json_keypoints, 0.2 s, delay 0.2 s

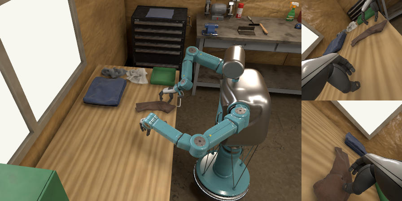R 534 -104 890, 18 -3 -98, 96 -20 18, 40, tips 15 19 124, 21 74 126, 4 74 125. L 619 240 903, 0 0 -100, -57 82 0, 31, tips 15 -24 124, 21 -70 125, 4 -70 125. Base. Camera 444 1212 1979, 11 -76 -64, -99 -15 1
{"right": {"points": [512.4, -99.6, 1007.7, 504.8, -97.7, 884.3, 562.5, -109.9, 895.1], "thumb": [15.0, 19.5, 124.5], "index": [21.4, 74.3, 125.9], "middle": [3.8, 74.4, 125.3]}, "left": {"points": [619.2, 239.9, 1022.6, 604.2, 260.8, 902.6, 633.6, 218.9, 902.6], "thumb": [14.7, -23.9, 124.2], "index": [20.8, -69.9, 125.3], "middle": [3.7, -70.1, 125.1]}, "base": [0.0, 0.0, 0.000]}

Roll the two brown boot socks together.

{"right": {"points": [498.6, -95.9, 1006.9, 488.3, -93.8, 882.1, 557.4, -108.5, 897.0], "thumb": [15.0, 12.9, 124.5], "index": [21.4, 80.6, 125.9], "middle": [3.8, 80.0, 125.3]}, "left": {"points": [619.1, 239.7, 1022.3, 604.1, 260.6, 902.3, 633.6, 218.6, 902.2], "thumb": [14.9, -23.7, 124.2], "middle": [3.8, -69.4, 125.1]}, "base": [0.1, 0.0, 0.000]}
